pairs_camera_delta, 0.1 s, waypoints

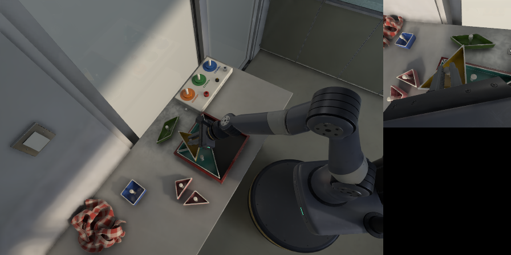R -2 55 946, -66 28 69, 5 -91 41, 15. Base. Camera 1006, -11 -42 -90

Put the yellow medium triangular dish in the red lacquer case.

position x=+96 y=-20 z=-3 rotation rx=+0.5 ry=+3.9 rz=+7.4 grip=-15 | base forward=+0 left=+0 turn_left=+0.0
